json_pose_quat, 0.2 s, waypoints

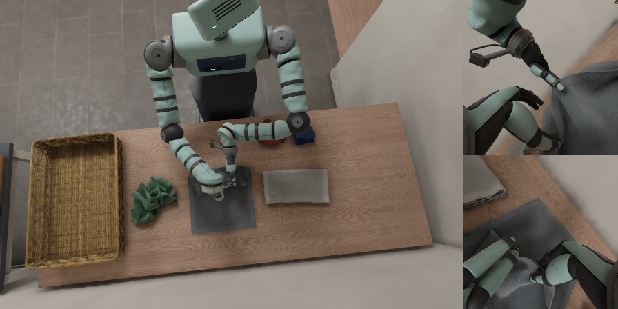R 578 -65 74, -47 -2 -88, 88 4 -47, 0, tips 13 31 106, 18 43 106, 4 42 106. L 538 -8 71, 51 3 -86, -86 -4 -51, 63, tips 13 -1 104, 18 -77 106, 4 -77 105. Base. Camera 659 -4 1186, -20 1 -98, 10 99 -1
{"right": {"position": [0.578, -0.065, 0.074], "rotation": [0.167, -0.671, -0.701, 0.174], "gripper": 0.000, "thumb": [0.013, 0.031, 0.106], "index": [0.018, 0.043, 0.106], "middle": [0.004, 0.042, 0.106]}, "left": {"position": [0.538, -0.008, 0.071], "rotation": [0.193, -0.699, 0.665, -0.180], "gripper": 0.063, "thumb": [0.013, -0.001, 0.104], "index": [0.018, -0.077, 0.106], "middle": [0.004, -0.077, 0.105]}, "base": [0.000, 0.000, 0.000]}

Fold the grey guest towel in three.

{"right": {"thumb": [0.014, 0.051, 0.098], "index": [0.016, 0.031, 0.100], "middle": [0.004, 0.035, 0.102]}, "left": {"position": [0.543, -0.009, 0.060], "rotation": [0.200, -0.704, 0.656, -0.185], "thumb": [0.013, -0.002, 0.104]}}
